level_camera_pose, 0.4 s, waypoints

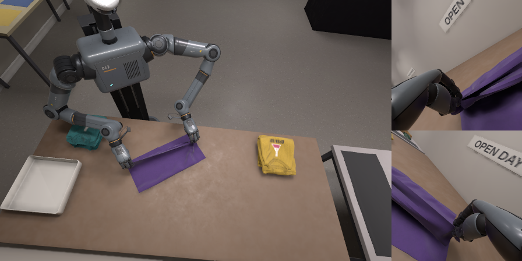R -293 1011 342, 12 97 -23, 48 -26 -84, 0, tips 16 43 124, 24 53 126, 6 50 126, -13 48 121. L 50 1018 505, 19 91 -37, -46 42 78, 0, tips 16 -47 120, 24 -55 124, 6 -58 124, -13 -54 121. Base. Camera 1085, 6 87 49, 100 -7 0
R427753335512597477548474416000t500500500i500500500m500500500r500500500 L513754376519591463454542578000t500500500i500500500m500500500r500500500 B500500500

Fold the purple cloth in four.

R424758339513597477548474416000t504531485i498481491m500489494r499500500 L511758379520590461454544577000t504482491i499513494m500505497
